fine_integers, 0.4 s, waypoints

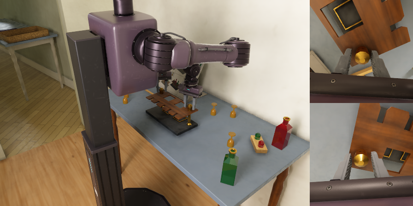R 385 12 137, 0 0 -100, -43 90 0, 37. L 361 259 135, 0 0 -100, -90 44 0, 37. Base. Camera -307 -869 780, 42 76 -49, 87 -49 -3
38510,1192,13686,-6905,30635,43,3699,36149,25929,13548,16661,-26594,-3,3698,0,0,0

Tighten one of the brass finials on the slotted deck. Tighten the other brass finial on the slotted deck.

38549,1194,13690,-18886,25139,20,3699,36121,25966,13510,26060,-17428,-3,3698,1,-5,1
